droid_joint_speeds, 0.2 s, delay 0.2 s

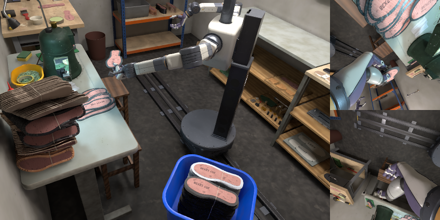R joints 83 87 -85 118 -98 44 3, 561 -348 902, 87 47 -14, -9 -13 -99, 46, tips 15 16 124, 21 77 125, 4 78 126, -12 78 122, -28 80 109. L joints 16 110 -42 97 -1 35 -92, 523 506 927, 83 -54 10, -9 4 99, 0, tips 16 -36 124, 22 -50 125, 5 -50 123, -12 -50 121, -28 -49 109. Torso joints 544. Base. Camera -266 1539 1706, 30 -70 -65, -89 -45 6

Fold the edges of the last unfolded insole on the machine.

[-0.01, -0.22, 0.01, -0.06, 0.28, -0.10, -0.43, 0.52, 0.000, 0.000, 0.000, 0.000, 0.000, 0.000, 0.000, 0.000, 0.000, 0.000, 0.000, 0.000, 0.000, 0.000, 0.000, -0.95, -0.13, 1.16, 0.30, -0.41, -0.25, 0.37, 0.99, 0.000, 0.000, 0.000, 0.000, 0.000, 0.000, 0.000, 0.000, 0.000, 0.000, 0.000, 0.000, 0.000, 0.000, 0.000, 0.002, 0.000, 0.000, 0.00]
